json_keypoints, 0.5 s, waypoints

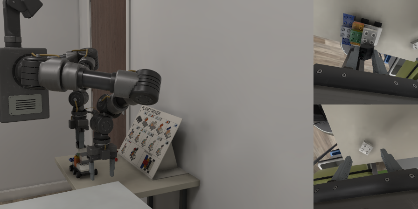R 299 -283 71, 0 0 -100, 100 -6 0, 71. L 297 -61 145, 0 0 -100, -7 -100 0, 31. Base. Camera -253 -1456 571, 56 81 -16, 82 -57 1
{"right": {"points": [299.0, -283.2, 191.4, 253.3, -280.5, 71.5, 344.0, -286.2, 71.3]}, "left": {"points": [296.8, -61.2, 265.4, 295.4, -86.2, 145.3, 298.8, -35.5, 145.4]}, "base": [0.0, 0.0, 0.000]}

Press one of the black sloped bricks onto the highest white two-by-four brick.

{"right": {"points": [299.1, -283.0, 191.5, 253.5, -280.3, 71.6, 344.2, -286.0, 71.3]}, "left": {"points": [299.3, -60.9, 253.9, 296.8, -80.6, 133.9, 299.4, -40.9, 134.0]}, "base": [0.1, 0.0, 0.000]}
